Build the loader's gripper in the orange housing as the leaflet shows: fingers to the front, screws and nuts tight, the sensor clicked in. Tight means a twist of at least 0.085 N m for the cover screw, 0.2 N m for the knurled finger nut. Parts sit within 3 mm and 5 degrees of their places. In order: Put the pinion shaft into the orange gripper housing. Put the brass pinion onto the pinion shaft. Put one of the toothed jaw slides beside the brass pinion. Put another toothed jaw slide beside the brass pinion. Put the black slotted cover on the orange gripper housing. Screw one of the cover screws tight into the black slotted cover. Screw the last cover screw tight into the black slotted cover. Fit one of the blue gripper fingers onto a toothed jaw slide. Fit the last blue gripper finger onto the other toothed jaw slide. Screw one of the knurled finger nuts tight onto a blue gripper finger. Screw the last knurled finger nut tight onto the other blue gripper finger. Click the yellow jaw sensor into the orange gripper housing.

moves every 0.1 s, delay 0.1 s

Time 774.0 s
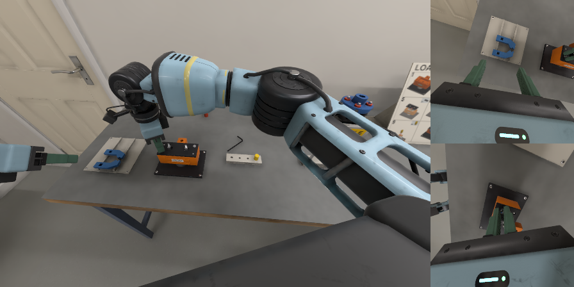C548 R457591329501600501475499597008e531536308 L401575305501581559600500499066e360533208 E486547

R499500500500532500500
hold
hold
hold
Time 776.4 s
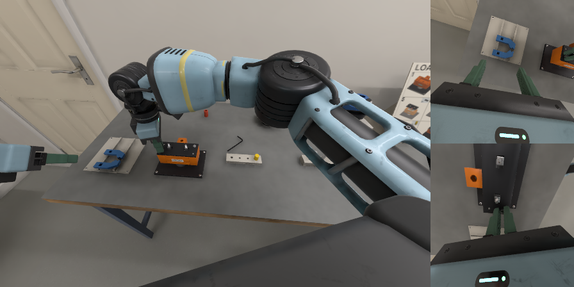C548 R457591329500600501523501403008e530531307 L401575305501581559600500499066e360533208 E486547

R500501500500500500500
hold
R500500501500496500500
R500500500500478500500
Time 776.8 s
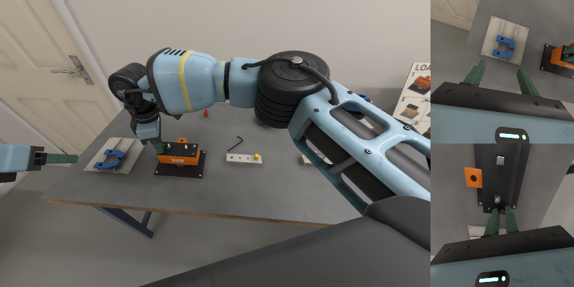C548 R457591329501600501524501403013e530531307 L401575305501581559600500499066e360533208 E486547

R500500500500458500500
R500499500500449501500
R500499500500447501500
R500500500500446500500
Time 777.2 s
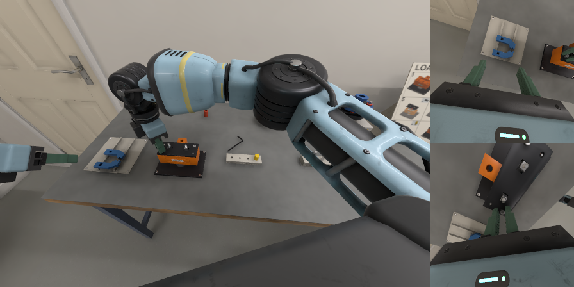C548 R457591330500600501575500434013e531533308 L401575305501581559600500499066e360533208 E486547

R499500500500446500500
R499500500501446501500
R500500500501447501500
R501500500500447500500
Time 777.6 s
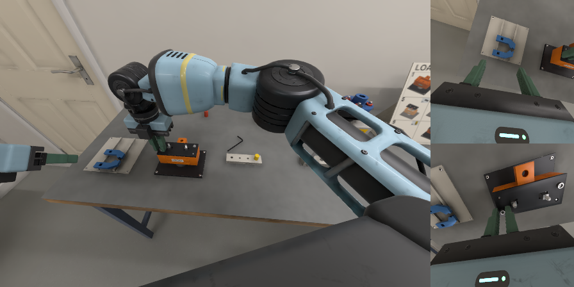C548 R457591330501600501600499497013e530534308 L401575305501581559600500499066e360533208 E486547

R500500500500446500500
R500500500500446500500
R500500500500447501500
R500500500500447501500e501498500
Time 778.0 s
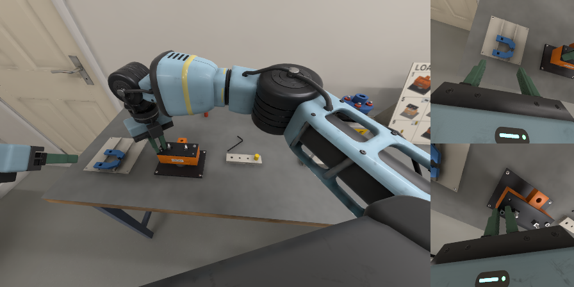C548 R457591329501600501572499569013e530536308 L401575305501581559600500499066e360533208 E486547

R500500500501450501500
R500500500501468500500
hold
hold
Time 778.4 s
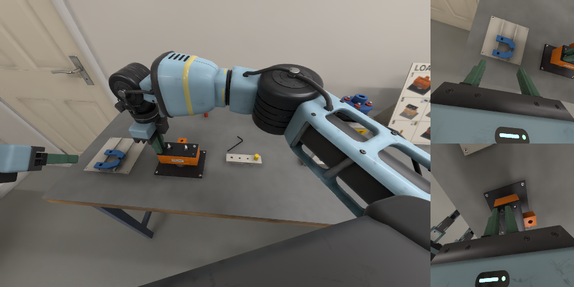C548 R457591330501600501513499599013e531536308 L401576305501581559600500499066e360533208 E486547

hold
R500500500500478500500
R500500500500456500500
R500500500500447501500
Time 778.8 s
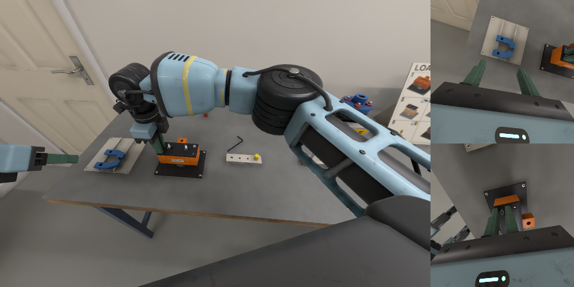C548 R457591330501600501501499600013e531536308 L401576305501581559600500499066e360533208 E486547

R500500500500447501500
R500500500500447500500
R500500500500446500500
R500500500500446500500
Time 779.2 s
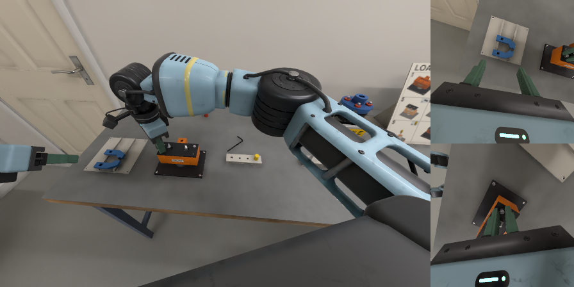C548 R457591330501600501424500564013e531537308 L401576305501581559600500499066e360533208 E486547

R500500500501447500500
R500500500501447501500
R500500500500446501500
R500500500500446500500
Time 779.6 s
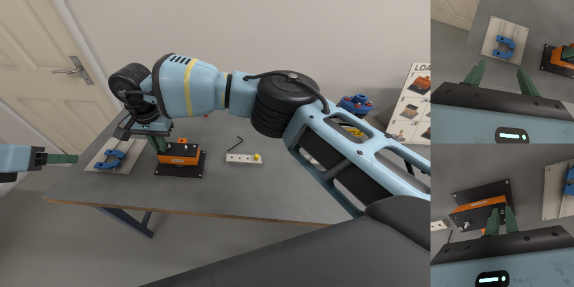C548 R457591329501600501400501501013e531538309 L401576305501581559600500499066e360533208 E486547

R500500500500447500500
R500500500500447500500
R500500500501450500500
R500500500501468500500
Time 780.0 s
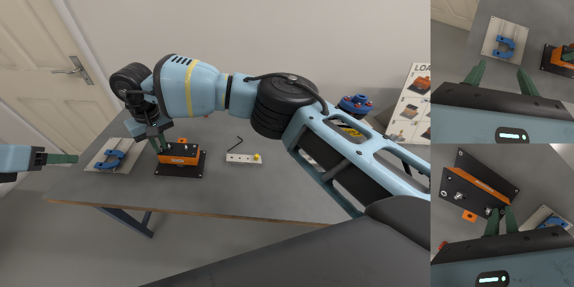C548 R457591330501600501436501423013e531539309 L401576305501581559600500499066e360533208 E486547

R500500500500488500500
hold
hold
R500500500500501500486
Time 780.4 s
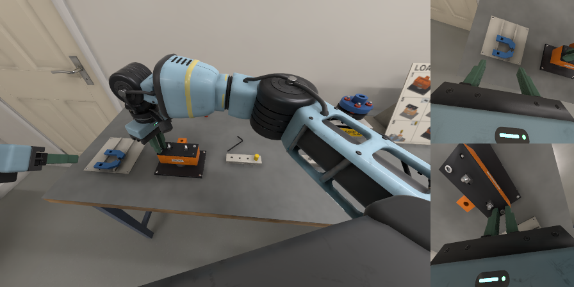C548 R457591330501600501452501412013e531539309 L401576305501581559600500499066e360533208 E486547

hold
R500500500500500500500
hold
R500500500500504500500
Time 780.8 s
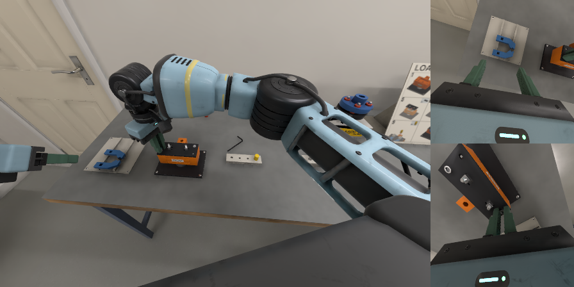C548 R457591329501600501452501412009e531539309 L401576305501581559600500499066e360533208 E486547

R500500500500522500500
R500500500500541500500
R500500500500551500500
R500500500499553500500
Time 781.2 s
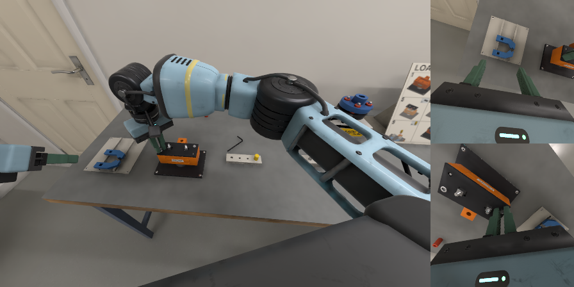C548 R457591329501600501415501447009e531539309 L401576305501581559600500499066e360533208 E486547

R500500500499554500500
R500500500499554499500e499495499
R500500500500553499500
R500500500500553499500
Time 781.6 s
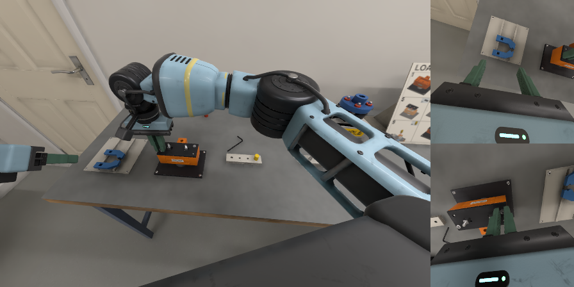C548 R457591329501600501401501513009e531538308 L401575305501581559600500499066e360533208 E486547

R500500500500553500500
R500500500500554500500
R500500500500554500500
R499500500500553500500
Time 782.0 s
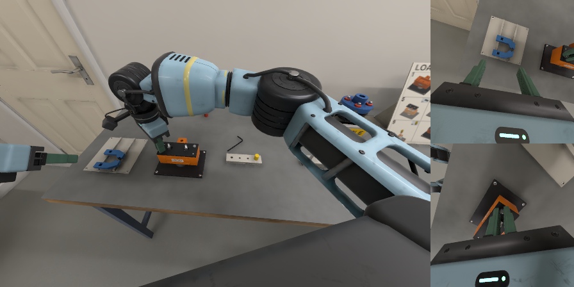C548 R457591329501600501448499585009e531537308 L401575305501581559600500499066e360533208 E486547

R499500500499553500500
R499500500499550500500
R499500500500532500500
R499500500500512500500
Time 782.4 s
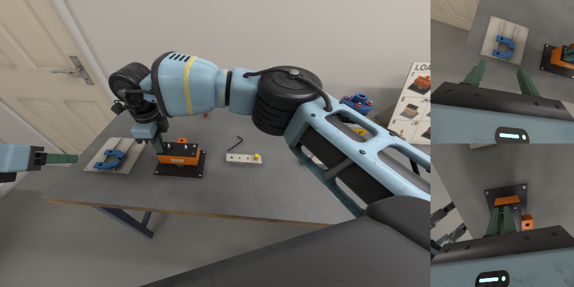C548 R457591329501600501511499599009e531536308 L401575305501581559600500499066e360533208 E486547

hold
hold
R499500500500521500500
R499500500500543500500
